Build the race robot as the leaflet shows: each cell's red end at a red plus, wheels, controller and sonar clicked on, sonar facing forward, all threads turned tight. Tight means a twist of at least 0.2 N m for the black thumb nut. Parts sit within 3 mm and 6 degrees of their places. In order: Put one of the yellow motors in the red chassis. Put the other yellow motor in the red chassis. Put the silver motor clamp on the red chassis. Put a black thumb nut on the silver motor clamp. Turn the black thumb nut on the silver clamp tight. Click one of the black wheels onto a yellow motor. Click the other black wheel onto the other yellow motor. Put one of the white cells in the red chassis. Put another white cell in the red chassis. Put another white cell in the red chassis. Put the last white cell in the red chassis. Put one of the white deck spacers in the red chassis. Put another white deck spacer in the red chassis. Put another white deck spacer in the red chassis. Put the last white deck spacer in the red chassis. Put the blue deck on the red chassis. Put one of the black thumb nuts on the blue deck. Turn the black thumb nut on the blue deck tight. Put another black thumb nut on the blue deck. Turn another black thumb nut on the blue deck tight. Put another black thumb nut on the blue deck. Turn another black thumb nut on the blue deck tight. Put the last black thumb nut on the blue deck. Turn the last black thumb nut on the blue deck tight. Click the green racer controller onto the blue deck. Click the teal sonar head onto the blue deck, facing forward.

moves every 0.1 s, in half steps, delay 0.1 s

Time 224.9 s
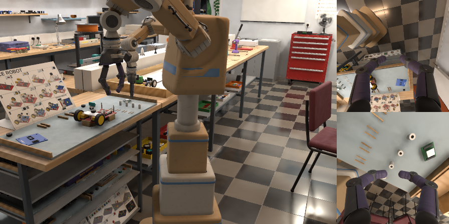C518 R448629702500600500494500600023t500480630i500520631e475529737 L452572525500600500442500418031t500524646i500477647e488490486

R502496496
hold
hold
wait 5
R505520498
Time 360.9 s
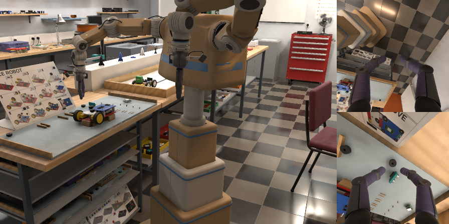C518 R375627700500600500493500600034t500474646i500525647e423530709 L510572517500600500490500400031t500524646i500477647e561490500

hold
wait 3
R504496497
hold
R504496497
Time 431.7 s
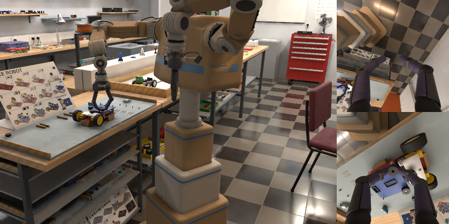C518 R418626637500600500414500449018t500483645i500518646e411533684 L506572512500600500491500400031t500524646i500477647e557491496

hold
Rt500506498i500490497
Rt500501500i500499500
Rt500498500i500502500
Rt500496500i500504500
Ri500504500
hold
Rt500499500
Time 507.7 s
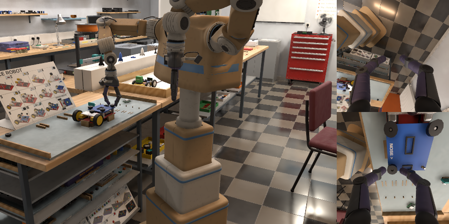C518 R426624656500600500410500543031t500476646i500523647e415529701 L506572512500600500491500400031t500524646i500477647e557490497

R503510499500464500500
R504510502
hold
hold
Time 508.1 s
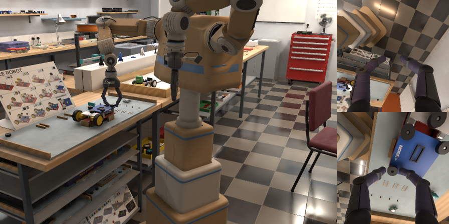C518 R427626656500600500402500518029t500476646i500522646e415529700 L506572512500600500491500400031t500524646i500477647e557490497

Rt500506500i500496501
hold
Rt500506500i500496501
Rt500501500i500494500
Ri500497499
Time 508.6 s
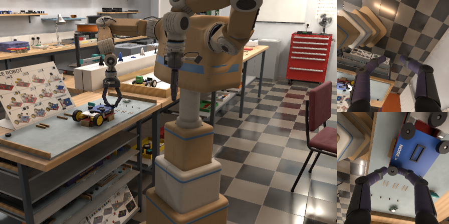C518 R427626656500600500402500519022t500480647i500519647e415529700 L506572512500600500491500400031t500524646i500477647e557490497

Rt500506498i500492497
Rt500512495i500486494
Rt500516494i500480492
R502498501499516502500i500481492
R500496500499556502500
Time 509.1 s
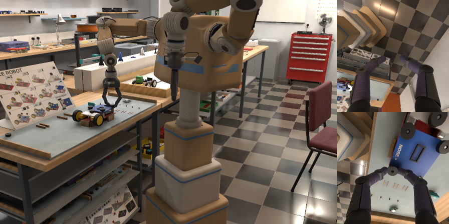C518 R427626656500600500402500520019t500481646i500517647e415529700 L506572512500600500491500400031t500524646i500477647e557490497

R500496500500594500500
R500498500500612500500
R502498501499612502500
R500496500499614502500e499498497
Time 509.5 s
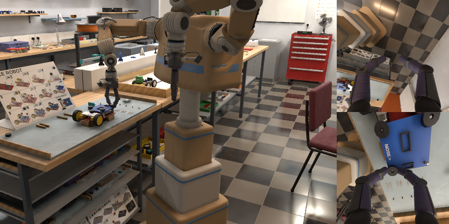C518 R427626656500600500433500574018t500482646i500516646e415530700 L506572512500600500491500400031t500524646i500477647e557490497

R500496500499614502500
R500496500500614500500
R502498501500612500500
R502498501500614500500e497498496
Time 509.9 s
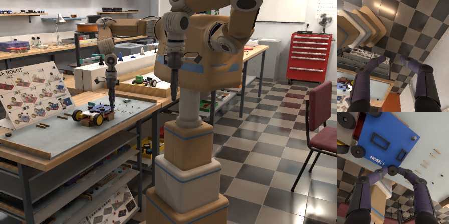C518 R427626656500600500507500600018t500482646i500517646e415530700 L506572512500600500491500400031t500524646i500477647e556489497

R500498500499612502500
R500496500499614502500
R500496500499614502500
R501496503500614500500
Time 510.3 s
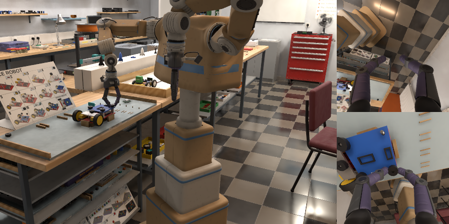C518 R427626656499600500576501565018t500482646i500517647e415531701 L506572512500600500491500400031t500524646i500477647e557490497

R501498503500614500500e498498499
R502498501500612500500
R502496501499614502500
R502496501499614502500
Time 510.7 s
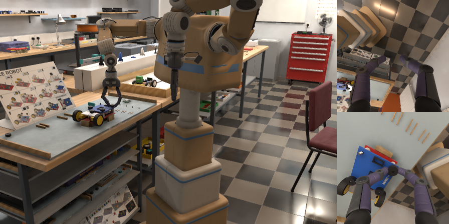C518 R427626656500600500599500490018t500482646i500517647e415531700 L506572512500600500491500400031t500524646i500477647e557490497

R501496503500612500500
R502496501498612499500e500496500
R502496501500614500500
R502496501499614502500
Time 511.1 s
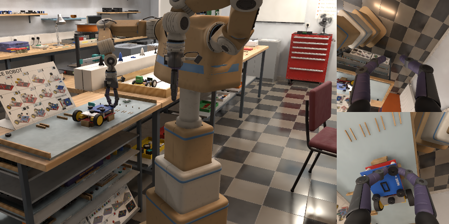C518 R427626656500600500562500422018t500482646i500517647e416532701 L506572512500600500491500400031t500524646i500477647e557490497

R502498501499612502500
R502496501497614501500
R502496501498614499500e500496500
R502496501500614500500
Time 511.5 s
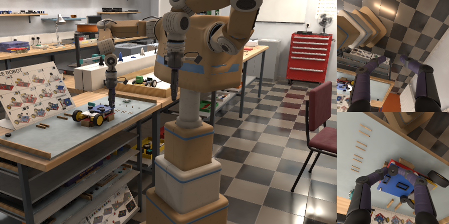C518 R427626656499600500488500401018t500482646i500517647e416532701 L506572512500600500491500400031t500524646i500477647e557490497

R502496501500614500500
R502496501500614500500
R502496501500598500500
R502496501499556502500
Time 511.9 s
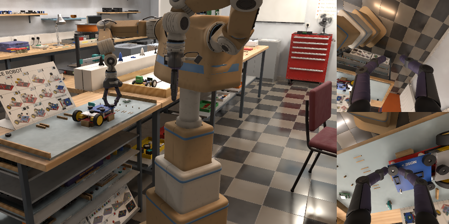C518 R427626656500600500420500440018t500482646i500517647e416532701 L506572512500600500491500400031t500524646i500477647e557490497

R502496501499518502500
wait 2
R502496501500500500500t500508497i500488495
Rt500501500i500498500
Rt500498500i500502500
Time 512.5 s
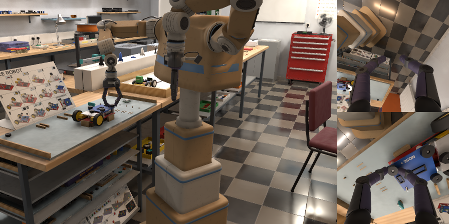C518 R427626656499600500412499452019t500482646i500518647e416533702 L506572512500600500491500400031t500524646i500477647e557490497

Rt500496500i500504500
Rt500495499i500505499
hold
Rt500498500i500503500
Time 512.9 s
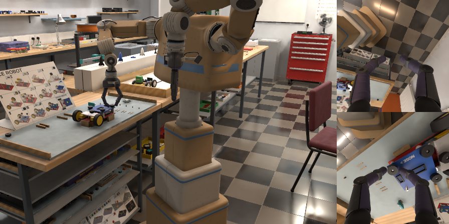C518 R427626656499600500412499452028t500477646i500521646e416533702 L506572512500600500491500400031t500524646i500477647e557490497

hold
R502496501
R500490500
R500484500500484500500
R502488501500444500500
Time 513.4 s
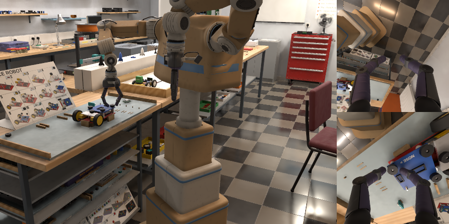C518 R426625656499600500412499452031t500476646i500523647e416532702 L506572512500600500491500400031t500524646i500477647e557490497

R502494501500408500500e499492497
R502498501500392500500
R503498499500390500500
R503498499502390501500
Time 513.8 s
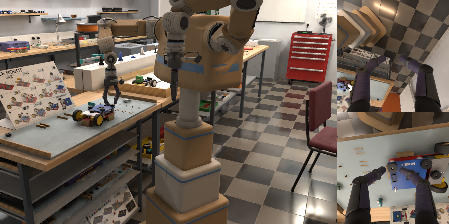C518 R426624656499600500449499414031t500476646i500523647e416531702 L506572512500600500491500400031t500524646i500477647e557490497

R502498501502390501500
R502498501500390500500e500496496
R502498501501390498500
R502496501502388501500
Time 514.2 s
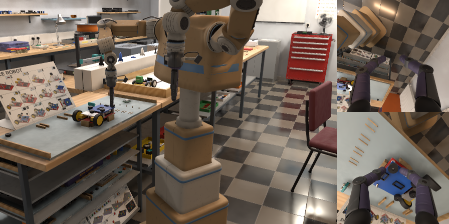C518 R426624656499600500524500403031t500476646i500523647e416531702 L506572512500600500491500400031t500524646i500477647e557490497

R502496501502390501500
R504498502500390500500e500492496
R502498501500390500500
R502496501500388500500
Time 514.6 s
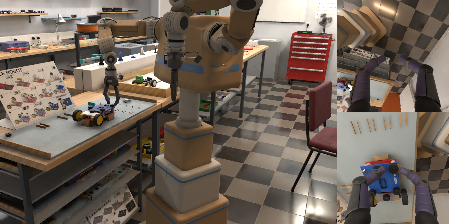C518 R426624656499600500586501448031t500476646i500523647e416530702 L506572512500600500491500400031t500524646i500477647e557490497

R503498499502388501500
R502498501502390501500
R502498501500390500500
R504498502500388500500e500496500
